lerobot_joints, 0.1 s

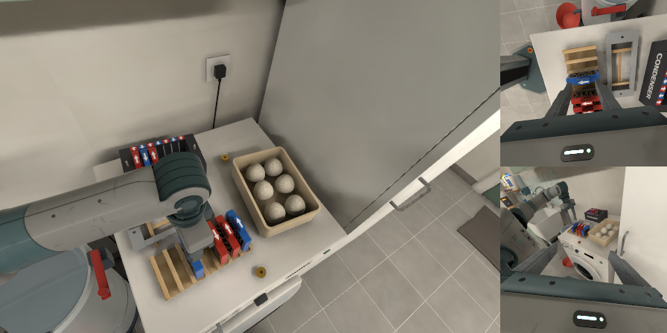R joints 15 65 36 129 -46 86 3, 362 -314 341, 23 87 -43, 85 -40 -34, 128. L joints 90 63 -78 132 98 -99 10, 442 309 129, 1 1 -100, 86 50 1, 56. Torso joints 661. Base. Camera 241 261 701, 59 -14 -79, -4 -99 14
{"right_j1.pos": 15.2, "right_j2.pos": 64.9, "right_j3.pos": 35.9, "right_j4.pos": 128.8, "right_j5.pos": -45.8, "right_j6.pos": 86.1, "right_j7.pos": 3.4, "right_grip.pos": 100, "left_j1.pos": 89.9, "left_j2.pos": 63.2, "left_j3.pos": -78.0, "left_j4.pos": 132.1, "left_j5.pos": 97.5, "left_j6.pos": -99.0, "left_j7.pos": 9.6, "left_grip.pos": 44, "t1.pos": 660.9, "forward.pos": 0.0, "left.pos": 0.0, "turn_left.pos": 0.0}

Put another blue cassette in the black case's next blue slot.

{"right_j1.pos": 15.2, "right_j2.pos": 64.9, "right_j3.pos": 35.9, "right_j4.pos": 128.8, "right_j5.pos": -45.8, "right_j6.pos": 86.1, "right_j7.pos": 3.5, "right_grip.pos": 100, "left_j1.pos": 89.5, "left_j2.pos": 63.3, "left_j3.pos": -78.1, "left_j4.pos": 132.2, "left_j5.pos": 97.4, "left_j6.pos": -98.6, "left_j7.pos": 9.7, "left_grip.pos": 44, "t1.pos": 661.0, "forward.pos": 0.1, "left.pos": -0.1, "turn_left.pos": 0.0}
